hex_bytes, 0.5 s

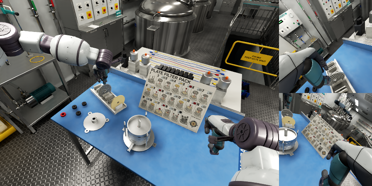R 296 522 287, 1 100 -1, 14 1 99, 26, tips 24 26 134, 25 90 136, 9 54 93. L -243 608 774, 0 100 0, 69 0 -73, 21, tips 22 -36 153, 30 -77 154, 6 -78 154. Base. Camera 773, 2 68 73, 100 -2 0

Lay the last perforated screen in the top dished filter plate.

800800800800800800C6F8008008008008008008008008007FB7EF8D98048007F3D428008128078007D58097FB7EA808800800800
